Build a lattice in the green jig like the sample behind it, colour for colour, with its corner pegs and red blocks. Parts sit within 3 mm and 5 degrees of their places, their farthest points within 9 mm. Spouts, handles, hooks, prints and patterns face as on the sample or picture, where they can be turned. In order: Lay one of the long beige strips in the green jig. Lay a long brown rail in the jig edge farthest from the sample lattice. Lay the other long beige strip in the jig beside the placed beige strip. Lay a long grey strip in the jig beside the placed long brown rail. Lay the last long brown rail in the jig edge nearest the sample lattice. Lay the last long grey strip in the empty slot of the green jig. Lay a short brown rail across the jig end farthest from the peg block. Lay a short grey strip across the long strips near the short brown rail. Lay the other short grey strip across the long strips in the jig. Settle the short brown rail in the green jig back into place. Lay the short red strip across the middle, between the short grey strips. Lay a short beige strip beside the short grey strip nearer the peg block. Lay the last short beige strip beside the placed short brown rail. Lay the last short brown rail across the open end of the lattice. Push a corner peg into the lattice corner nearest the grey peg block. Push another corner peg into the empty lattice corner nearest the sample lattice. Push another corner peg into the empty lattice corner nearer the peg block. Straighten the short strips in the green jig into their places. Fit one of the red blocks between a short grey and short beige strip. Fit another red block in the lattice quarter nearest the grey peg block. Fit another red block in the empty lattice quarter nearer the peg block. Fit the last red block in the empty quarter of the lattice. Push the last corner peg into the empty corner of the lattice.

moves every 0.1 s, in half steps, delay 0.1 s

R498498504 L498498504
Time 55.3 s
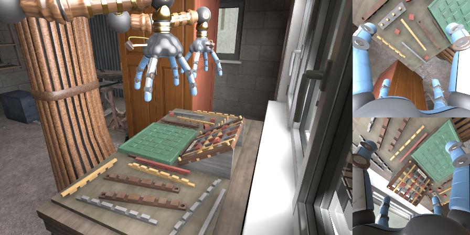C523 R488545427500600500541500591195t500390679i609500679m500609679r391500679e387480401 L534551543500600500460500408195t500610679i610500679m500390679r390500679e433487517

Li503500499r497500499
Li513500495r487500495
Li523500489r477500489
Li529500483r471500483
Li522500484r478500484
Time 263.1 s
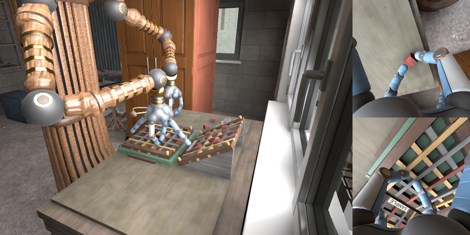C523 R479615461500600499543501590020t500479679i646500657m500519678r356500659e400551394 L492622569500600500400500504033t500526678i646500657m500474679r354500657e479508662

R497506496 L498486499
R497496496 L498476499
R496484498m500506502 L498466499e510474503
R496482498t500499500 L498468499e511476501
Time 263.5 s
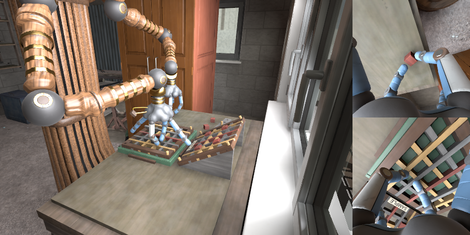C523 R479614461500600500543500590023t500478680i646500657m500521680r356500659e400551394 L492619569500600500400500504033t500526678i646500657m500474679r354500657e479506663

R496488498t500501499m500499499
Rt500502498m500497498
hold
Rm500498499 L498498499
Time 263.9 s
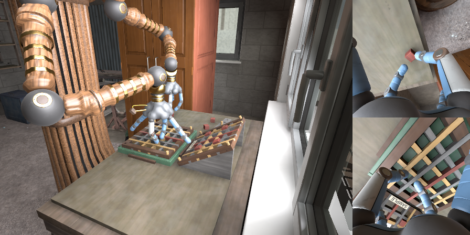C523 R479612461500600500543500590023t500479678i646500657m500522679r356500659e400551394 L492615569500600500400500504033t500526678i646500657m500474679r354500657e480503664

hold
hold
R497502496
hold
hold
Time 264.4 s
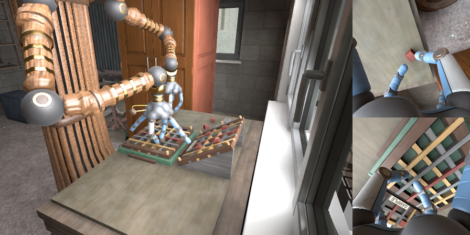C523 R479612461500600500543500590022t500479678i646500657m500521679r356500659e400551394 L492615569500600500400500504033t500526678i646500657m500474679r354500657e480503664

hold
Rt500504500m500495500r498500498 L498486499t500496500m500505500
L497470496
Rt500504501m500495500 L498466483500508500500t500496500m500505500
R496498498500502500500t500504501m500494500 L499472465500516500500t500496501m500505500
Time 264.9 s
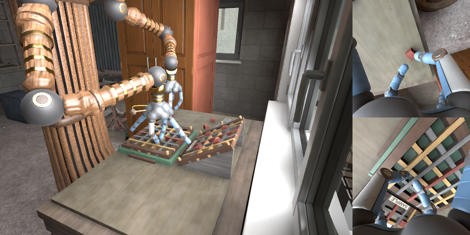C523 R479612461500600500543500590016t500482679i646500657m500518679r356500660e400551394 L492612569500600500400500504027t500523678i646500657m500477679r354500657e480501664

R500490496500508500500t500505500m500494500 L500480438500526500500t500496501m500505500
R507484492500516500500t500506499m500494499 L503488412500534500500t500495500m500506500
R512484486500526500500t500506499m500494499 L503494399502536501500t500494500m500506500e585512403
R517488482501534498500t500505500m500494500e505500503 L502496396500536500500t500494500m500506500e581510394
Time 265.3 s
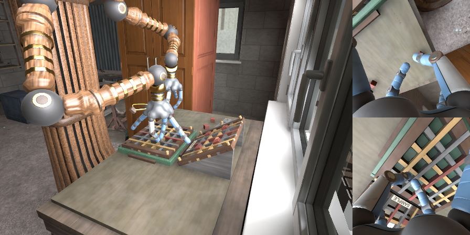C523 R480610460500600500548500587004t500488679i646500657m500512679r357500660e400551394 L493607556500600499403500523016t500518679i646500657m500482679r354500657e491501654

R518494480501536498500t500504500e511488492 L502498394500536500500t500494499m500506499e571512393
R518496480500536500500t500506497i498500502m500490495r499500499e510496499 L501498395500536500500t500494499m500506499e563512391
R518496480500536500500t500510494i492500506m500485491r505500504 L501498395498536499500t500495500m500506500e556506391
R520498481498536499500t500504498m500494497r507500506 L502498396498536499500t500496500m500505500
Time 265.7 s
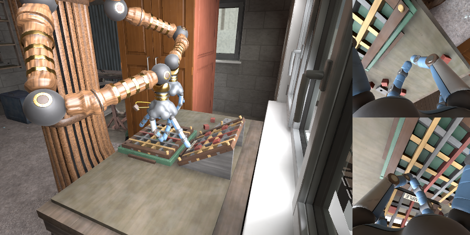C523 R484609456500600500570500571000t500492679i646500658m500508680r357500660e401551395 L494607533499600501413499549001t500510679i646500657m500489679r354500657e508504630

R520500481498536499500t500504498i492500506m500494497r504500503 L502498396498536499500t500494497i498500502m500510495r502500502
R520502481501536498500i495500504m500495497 L502500396498536499500t500484490i496500504m500524484r507500506
R520506481501536498500t500504498i496500503r498500498 L501506407498536499500t500489494i492500506m500516490r507500506e526498400
R516510484498532499500t500503498i496500503 L500510422498532499500t500496498i492500506m500506497r508500506e518496414
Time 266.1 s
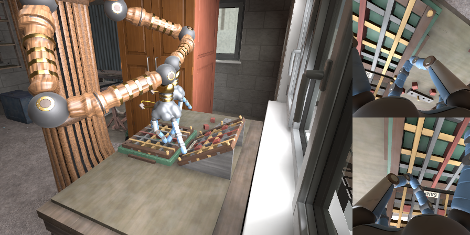C523 R489609451500600500587500549000t500492679i636500665m500507680r366500667e401555399 L495607510500600501430499571000t500507679i644500659m500493679r356500659e517505606

R510516490498520499500 L501516448498522499500t500497498i492500506m500505497r508500506
R505520496498510499500 L500522475498510499500t500497498i493500505m500505497r508500506
R501522498i499500501m500495497 L499530493t500497498i494500504m500505497r508500505
R499522502i499500501 L497534501t500497498i495500503r504500502
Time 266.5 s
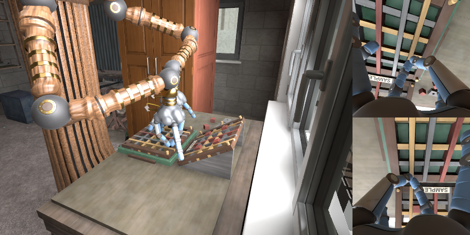C523 R492613449499600500594500533000t500492679i633500668m500507679r367500668e401557402 L495611497500600501443499582000t500508679i634500666m500492679r366500667e519505592

R499520502 L499530502498500499500i498500502
R499524502t500507496i501500500m500490494 L498526504t500493496i501500500m500510494r497500498
R499530502t500517489i499500500m500476483 L498534504t500483490i501500500m500523484r499500499
R499536502t500525482i496500502m500465472r498500498 L501538503t500475482i495500503m500535472r504500502
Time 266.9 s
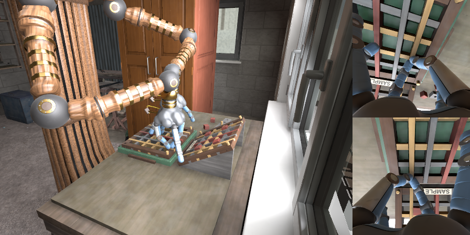C523 R492615449500600500594500533000t500492679i633500668m500507679r367500668e400557402 L495615497501600500443501582000t500508678i631500669m500493678r370500669e518508591

R499536502t500525483i495500503m500465472r500501500 L501540503t500475483i493500504m500535472r507500504
R501538503i492500505m500465472r501500500 L501542503i492500504r506500504
R501538503t500525483i492500505m500464472r500499500 L501542503i492500504m500536472r506500504
Ri492500504r499500499 Li492500504r507500504
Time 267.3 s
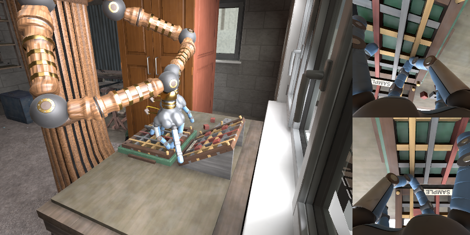C523 R492615448500600500594500533000t500494677i627500671m500506677r371500671e400557403 L495615497500600499443501582000t500506677i625500672m500494677r375500672e518509591

R501540503 L501544503i493500503r507500504
Ri496500502r498500498 Lr506500503
Ri496500502 Li498500501
Li499500501
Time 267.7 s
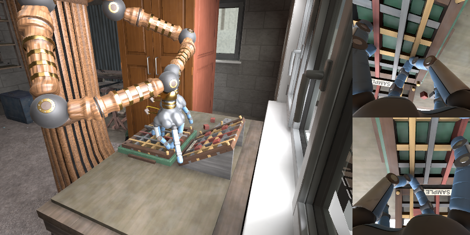C523 R492615448500600500594500533000t500494677i619500676m500506678r375500674e400558403 L495615497500600499443501582000t500506677i616500676m500494677r383500676e518509591

hold
hold
L501524503e499504497
L501506503
L500490500
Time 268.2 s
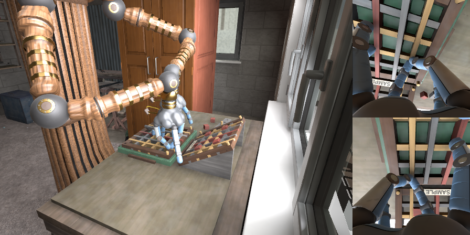C523 R492615448500600500594500533000t500494677i616500677m500506677r377500675e400558403 L495615497500600500443501582000t500506677i616500677m500494678r384500677e519508591

R499540502500500500500t500523485m500467476 L497478494
Rt500519488i502500499m500472481r493500495 L488476480
Rt500515491i505500498m500478486r491500494 L483486468t500475482
R499540502t500511494i508500496m500483490r489500493 L482500463e501504457
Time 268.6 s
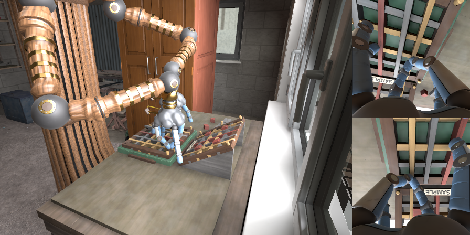C523 R492615448500600500594500533000t500493678i617500677m500506678r377500675e400558402 L494611494500600500443500582000t500506678i616500677m500494678r384500677e519507588

Rt500507497i509500495m500489495r489500492 L483510465
Rt500505498i511500494m500492497r489500492 L489520478
Ri510500493r491500493 L497528494
Ri508500494r491500493 L502526501t500480487i493500503m500529479r506500502
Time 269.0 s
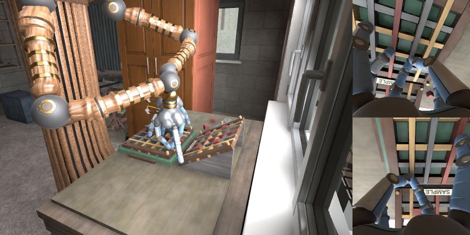C523 R492615448500600500594500533000t500493678i627500672m500506678r369500670e400558403 L491613488500600500443500582000t500506678i616500677m500494678r384500677e519509582

Ri506500496 L502522501t500487491i491500504m500520486r509500504
Ri505500497r494500495 L502530501t500479485i496500501m500531476r505500502
L502536501t500476482i502500499m500535471r499500499
Rr495500496 L502538501i504500498m500535472r497500498
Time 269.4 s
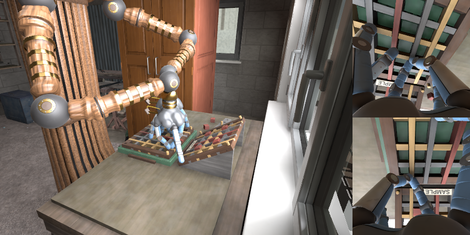C523 R492615448500600500594500533000t500493678i636500665m500506678r364500666e400557403 L491615488500600500443500582000t500507678i610500680m500494678r390500679e518510582

L501542503i504500498r497500498
Lt500475483i503500499m500536472r497500499
Ri501500499
hold
Lr499500500
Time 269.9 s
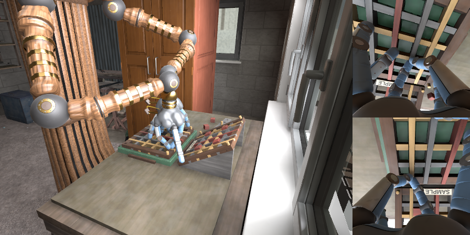C523 R492615448500600500594500533000t500493678i637500665m500506678r361500664e400558403 L491615488500600500443501582000t500506677i615500677m500494677r385500677e518511582

hold
Li501500500
hold
hold
L501528503
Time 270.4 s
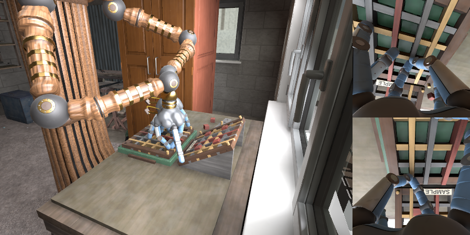C523 R492615448500600500594500533000t500493678i638500664m500506678r361500664e400558403 L491615488500600500443501582000t500506677i616500677m500494678r384500677e518511582

L501514503e501498498
L501494503
R499538502 L498476504
R497526501 L486466513
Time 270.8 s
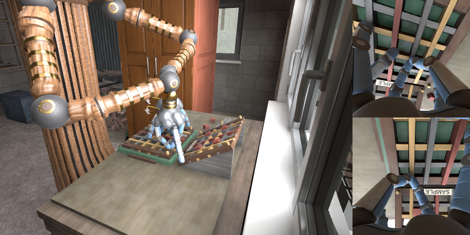C523 R492615448500600500594500533000t500493678i638500664m500506678r361500664e400558402 L491615488500600500443500582000t500506678i616500677m500494678r384500677e519510582

R496512503 L469472526
R496492503 L451484544
R496472507t500507497m500491495 L436490558e497500535
R497464526t500508496i499500501m500490494e518488496 L427496565e494502536
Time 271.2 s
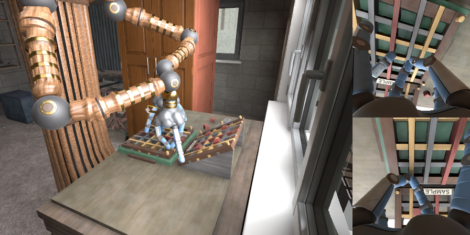C523 R493614449499600500594501533000t500492679i638500664m500507679r361500664e401558403 L485609494500600500443500582000t500507678i616500677m500494678r384500677e519508587

R496472548i498500501r499500499e533480491 L427502567e491510534
R498486570i498500502e548476492 L433510559t500480486i496500502m500529478r507500503e489516528
R499496584t500509495i498500501m500488493e560472494 L449516547t500487491i493500503m500520486r509500504
R499506584i498500501e552482508 L467520530t500493495i492500503m500511492r509500503
